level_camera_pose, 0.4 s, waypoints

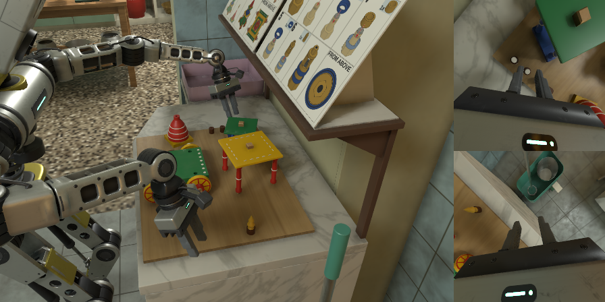R -69 629 549, 33 94 -10, -32 0 -95, 36. L 16 689 1227, 29 91 -31, -74 0 -68, 25. Base. Camera 775, 0 58 82, 100 1 0
R483657387533594490468500405036 L504672557529591469426500432025 B500500500

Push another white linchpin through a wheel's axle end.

L504681556529591469426500432025
